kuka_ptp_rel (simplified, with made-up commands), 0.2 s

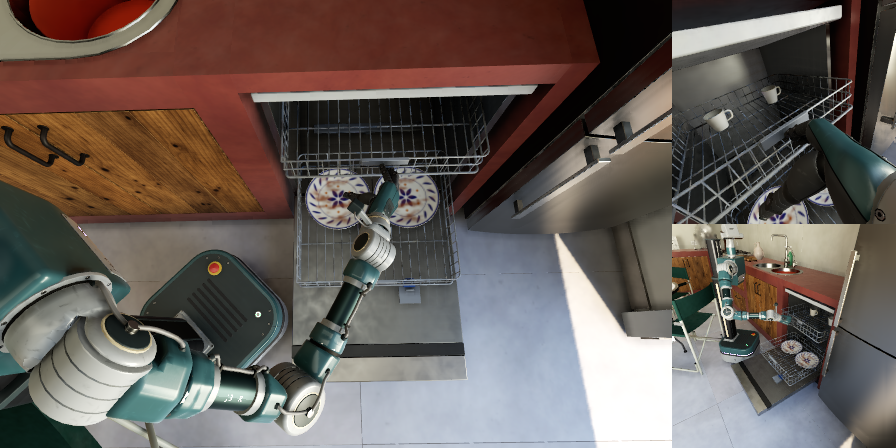R joints 12 36 -20 90 71 -31 23, 586 -142 617, 18 77 -62, 98 -17 8, 96, tips 15 -12 123, 20 104 125, 4 106 125, -13 107 122, -28 104 102. Torso joints 508. Camera 291 -348 1449, 19 21 -96, 69 -72 -2

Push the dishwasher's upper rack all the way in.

PTP_REL {A1 3.20, A2 -2.85, A3 -1.49, A4 -2.56, A5 -2.96, A6 -0.60, A7 1.49}
